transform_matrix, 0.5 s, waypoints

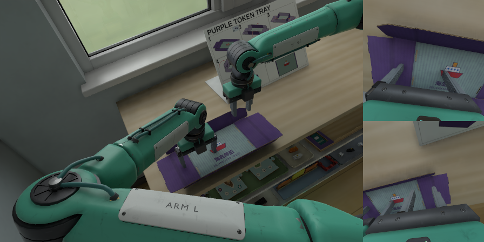R 559 107 77, 0 0 -100, -9 -100 0, 44. L 510 310 14, 1 0 -100, -2 -100 0, 104. Base. Camera 110 440 633, 67 -17 -72, -42 -89 -18
right matrix: 0.996 -0.093 -0.002 0.559 -0.093 -0.996 0.005 0.107 -0.003 -0.005 -1.000 0.077; gripper: 0.044
left matrix: 1.000 -0.023 0.009 0.510 -0.023 -1.000 0.002 0.310 0.009 -0.002 -1.000 0.014; gripper: 0.104
base: 0.000 0.000 0.000

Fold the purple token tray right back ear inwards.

right matrix: 0.998 -0.059 -0.001 0.623 -0.059 -0.998 0.005 0.056 -0.001 -0.005 -1.000 0.075
left matrix: 1.000 -0.025 0.001 0.508 -0.025 -1.000 0.013 0.312 0.001 -0.013 -1.000 0.006; gripper: 0.105
